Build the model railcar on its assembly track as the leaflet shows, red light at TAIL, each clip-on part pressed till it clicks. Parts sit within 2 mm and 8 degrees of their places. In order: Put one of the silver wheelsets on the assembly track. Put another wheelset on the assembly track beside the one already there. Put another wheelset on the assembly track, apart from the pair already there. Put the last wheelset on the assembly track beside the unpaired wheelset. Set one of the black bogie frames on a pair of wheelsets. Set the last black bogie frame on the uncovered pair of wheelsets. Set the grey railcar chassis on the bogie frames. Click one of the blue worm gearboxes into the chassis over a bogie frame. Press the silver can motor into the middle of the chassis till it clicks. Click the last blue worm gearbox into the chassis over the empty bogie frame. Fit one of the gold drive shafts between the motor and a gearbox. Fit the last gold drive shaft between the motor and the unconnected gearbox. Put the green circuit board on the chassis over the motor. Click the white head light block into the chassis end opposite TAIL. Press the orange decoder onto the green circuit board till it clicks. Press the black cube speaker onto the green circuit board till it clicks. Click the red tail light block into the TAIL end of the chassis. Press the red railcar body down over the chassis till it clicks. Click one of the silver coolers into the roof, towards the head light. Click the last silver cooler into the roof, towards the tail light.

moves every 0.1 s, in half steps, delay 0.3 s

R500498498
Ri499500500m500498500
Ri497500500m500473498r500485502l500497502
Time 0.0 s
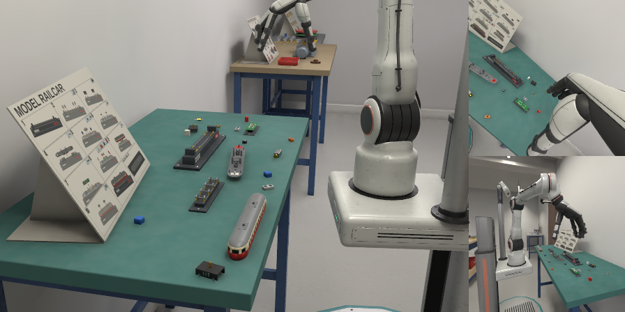C520 R541552660499600500400499506136t521485675i530648677m506649678r482650673l460647646e592494562

Ri494500500m501437479r501441491l502469509
Ri493500499m502422446r502416458l509424494
Rm503443439r503428424l511413455
Rm502476455r501466433l506444432
Rm501495482r501493464l502483451
Rm500498491r501500491l501500480
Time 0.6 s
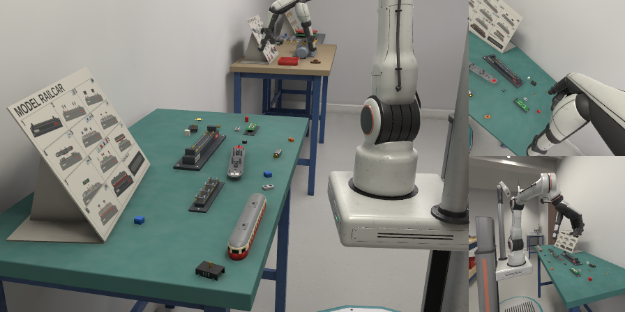C520 R541552660499600500400499506104t521484675i523646677m507574641r484574648l466590651e592494562

Ri499501500m500500494r501501497l501501493
R500502498t500506501i499496500
R500506498t500511501i500490500l500502496
R500506498t500513501i500488500
Rt500513500i500489500
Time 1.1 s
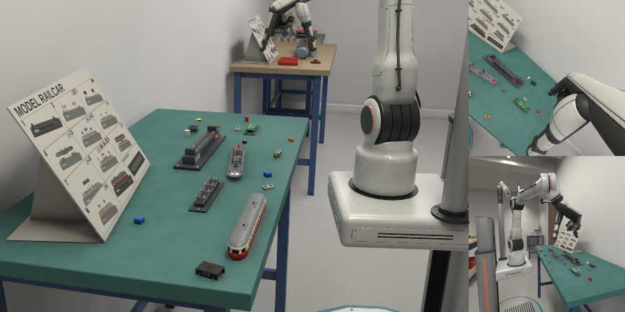C520 R541552660499600500400499506097t521484675i521644678m508562607r486557594l470554587e592494562

Rt500513500i500488500
Rt500513500i500488500
Rt500513500i500489500
Rt500512500i500488495
Rt500510499i500488489
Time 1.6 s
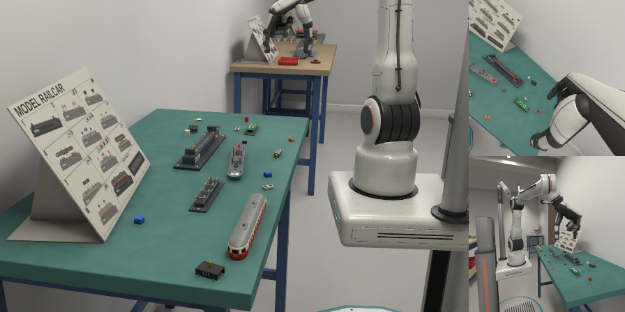C520 R541553660499600500400499506064t522507677i521622678m509562606r486558594l469556585e592494562

R500498498t500509494i501488482
Rt500510486i502491483
Rt501509484i501497491
Rt500503491i501498496
Rt501505490
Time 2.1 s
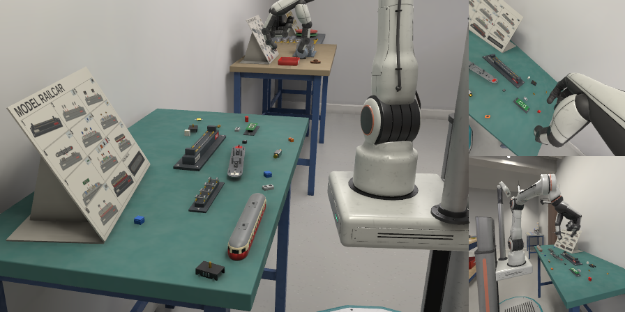C520 R541553660499600500400499506036t522525671i523602660m509562606r486558594l469556585e592494562

R500500498t500506498i501495499m500500498r500500499l501500499
R500510498t501503496i500499500m500500499r500499500l501500500e500512500
R500526498t500505501i501494498m500500498r500500498l501500498e500528500
R500538498t501499497i500502500m500500501r500500501l500500501e500540500
R500534498t500499498e500536500
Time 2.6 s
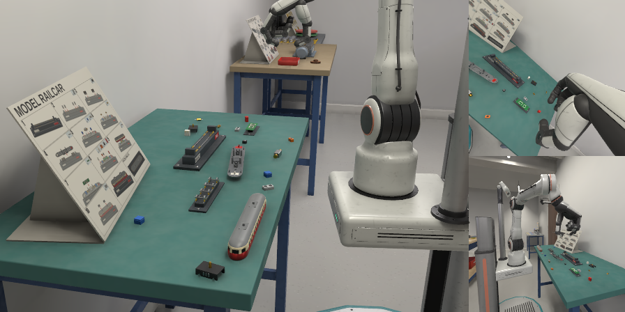C520 R541554660499600500400499506025t523534658i524598656m509562605r486557593l470556584e592494561

R500522498i499504501e500526500
hold
hold
hold
hold
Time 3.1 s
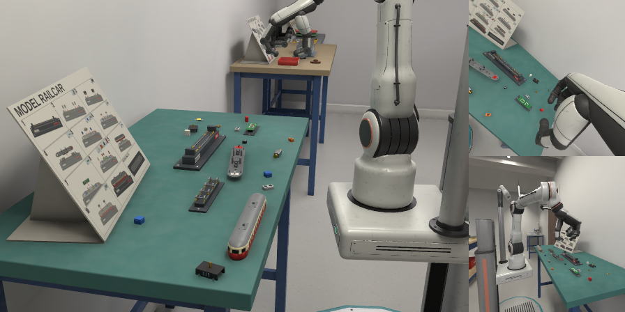C520 R541561659499600500400499506027t523533655i524600656m509562605r486557594l469556585e592502561

hold
R486496479
R471492457
R454490433502502498500
R445494420
R440498410500504500500
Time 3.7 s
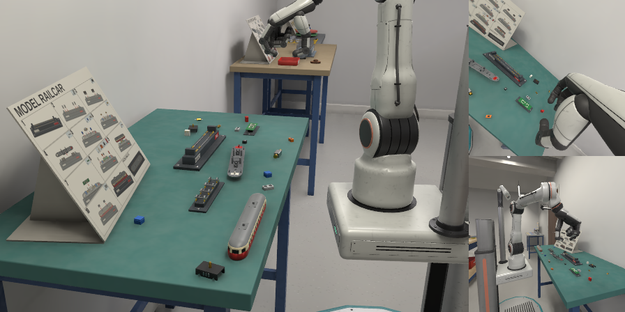C520 R539561657499600499400499506027t523533655i523600656m509562605r486557594l469556585e592502560

R440500410
R440502410500502502500
R437504408500504502500
R437504408
R438506410500502504500
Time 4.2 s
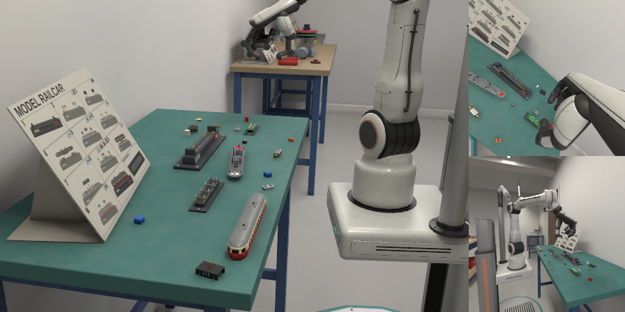C520 R522560632501600500400501509027t523533655i523600656m509562605r486557594l469556585e598501541

R438508412498502504500
R438510410498504502500
R438512410
R438516410500502504500
R438516412500502504500
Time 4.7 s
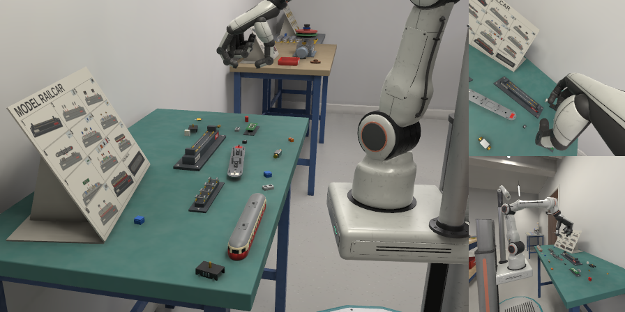C520 R507562610501600500401501512027t523533655i523600656m509562605r486557594l469556585e606503534

R440518412498504504500
R440522412
R440524414498502502500
R438528414498502502500
R440532414498502504500
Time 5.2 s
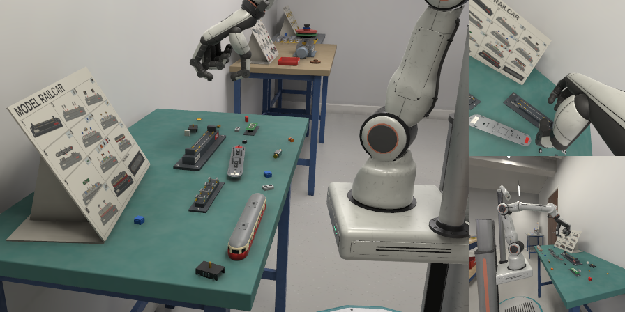C520 R489568584501600500401501516027t523533655i523600656m509562605r486557594l469556585e615504539

R442536414498502504500
R442540416498504504500
R445546420
R447554423498502502500
R449566427498502502500
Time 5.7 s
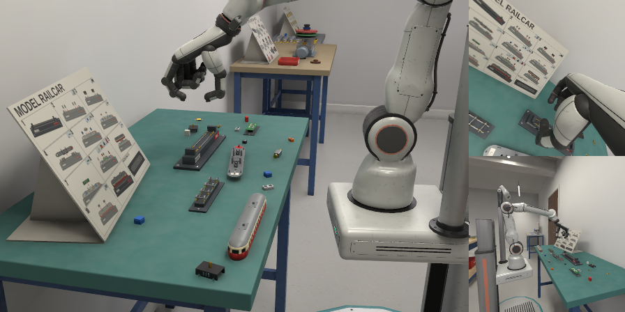C520 R474576562501600501402501518027t523533655i523600656m509562605r486557594l469556585e610502546

R455574437498502502500
R464582450498502502500
R476580466498502502500
R488568481
R495550493
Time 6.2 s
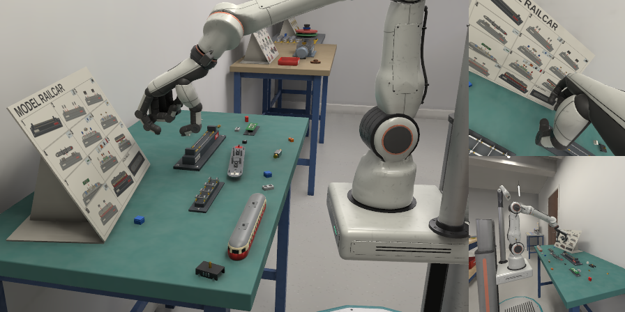C520 R461593543501600501402501521027t523533655i523600656m509562605r486557594l470556585e595501549

R500526500
hold
hold
hold
hold
